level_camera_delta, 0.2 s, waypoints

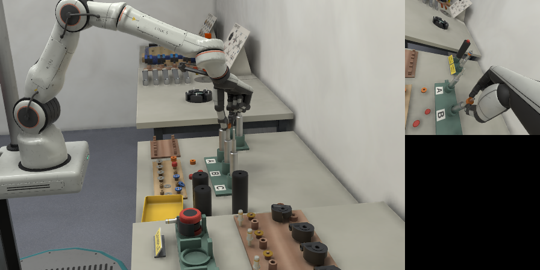R 73 506 1462, 0 100 0, 56 0 83, 9, tips 21 45 176, 22 86 178, 9 65 89, -15 60 80, -31 60 72. Base. Camera 701, -1 35 94, 100 3 0

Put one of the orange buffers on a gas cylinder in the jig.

R500489500500500500504t500496500i499505500m500499501r500500501l500499501
